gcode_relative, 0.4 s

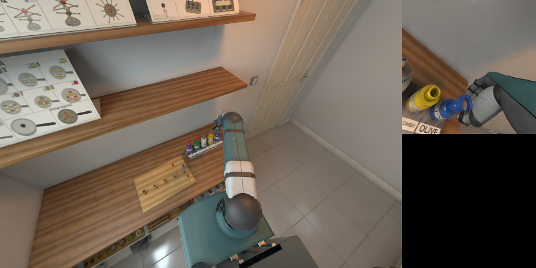R 724 -256 179, -3 -18 -98, 99 -14 0, 38, tips 15 21 124, 21 73 125, 4 74 125. Base. Camera 14 147 1059, 61 -21 -76, -33 -94 0

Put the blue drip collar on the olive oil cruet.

G91 G1 X1.9 Y-1.2 Z-1.5 A0.0 B0.0 C0.0 S22.9
